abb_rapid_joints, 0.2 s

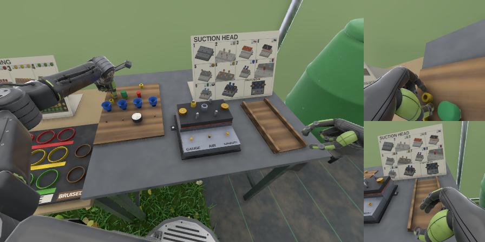R joints 2 61 12 98 -76 66 -170, 445 -350 105, -4 72 -70, 100 8 2, 37, tips 15 21 124, 23 73 125, 7 73 125, -10 40 66, -21 39 59. L joints 81 49 -90 63 52 -68 74, 627 462 27, -1 1 -100, -65 -76 0, 15, tips 15 -26 124, 15 -69 125, 6 -44 74, -10 -40 66, -22 -39 59. Torso joints 364. Base. Head 10 49. Camera 99 14 510, 65 12 -75, 18 -98 0
T_ROB_R: MoveAbsJ [2.1,61.3,12.0,98.4,-76.3,66.1,-170.2], vmax, fine, tool0;
T_ROB_R: g_MoveTo 36.9;
T_ROB_R: Set_thumb [14.9,20.8,124.4];
T_ROB_R: Set_index [23.3,72.7,125.2];
T_ROB_R: Set_middle [6.6,72.6,125.3];
T_ROB_R: Set_ring [-9.8,40.2,65.9];
T_ROB_R: Set_little [-21.0,39.1,59.1];
T_ROB_L: MoveAbsJ [81.2,48.6,-90.1,62.9,51.6,-68.1,73.9], vmax, fine, tool0;
T_ROB_L: g_MoveTo 15.1;
T_ROB_L: Set_thumb [14.9,-26.0,123.9];
T_ROB_L: Set_index [14.9,-68.6,125.1];
T_ROB_L: Set_middle [6.1,-43.6,73.7];
T_ROB_L: Set_ring [-10.1,-40.3,66.1];
T_ROB_L: Set_little [-21.7,-39.4,59.2];
Set_torso [364.1];
Set_base [0.0,0.0,0.0];
Set_head [10.3,48.9];

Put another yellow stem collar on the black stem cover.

T_ROB_R: g_MoveTo 37.1;
T_ROB_R: Set_thumb [15.0,20.9,124.4];
T_ROB_R: Set_ring [-9.8,40.1,65.9];
T_ROB_R: Set_little [-21.5,39.2,58.6];
T_ROB_L: g_MoveTo 9.4;
T_ROB_L: Set_thumb [14.8,-30.0,123.9];
T_ROB_L: Set_index [14.9,-64.6,125.1];
T_ROB_L: Set_middle [6.0,-43.9,73.9];
T_ROB_L: Set_ring [-10.1,-40.1,65.4];
T_ROB_L: Set_little [-21.4,-39.4,58.9];
Set_base [0.0,-0.1,0.0];
